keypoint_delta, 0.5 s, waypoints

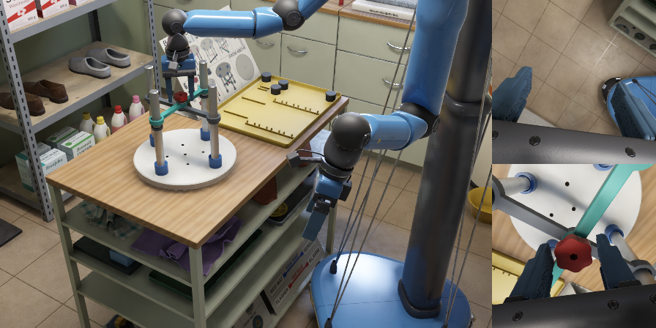R -195 816 1569, 0 100 0, -99 0 -14, 52. L 136 816 995, -30 95 -7, 17 12 98, 94. Base. Camera 1047, 0 56 83, 100 1 0

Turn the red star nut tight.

R500499500451501557549500442 L500500500 B500500500
